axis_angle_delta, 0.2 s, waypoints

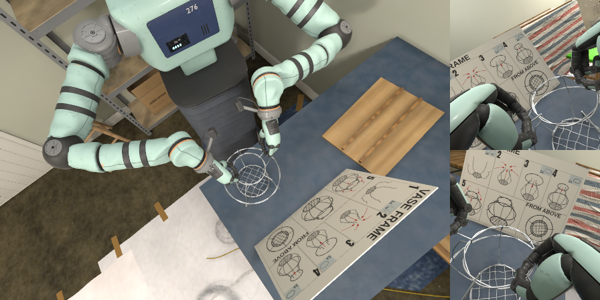R 451 -52 984, -18 43 -89, 98 9 -16, 0, tips 18 35 91, 16 41 91, 6 38 53. L 440 55 997, 7 -36 -93, -100 -3 -6, 0, tips 15 -35 90, 17 -41 91, 6 -38 52. Base. Camera 663 -32 1652, -40 -3 -92, 40 89 -20

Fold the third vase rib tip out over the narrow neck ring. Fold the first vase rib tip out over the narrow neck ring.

right position: 0.2 -0.2 0.0; rotation: 0.39 -0.88 -0.28 0.4; gripper: 0.0; thumb: 0.0 2.0 -1.5; index: 0.4 -1.8 -1.6; middle: 0.0 0.0 0.0
left position: 0.1 0.2 -1.6; rotation: -0.69 0.08 -0.72 0.6; thumb: 0.3 -1.8 -1.3; index: 0.4 1.7 -1.6; middle: 0.0 0.0 0.0
base: 0.0 0.0 0.0
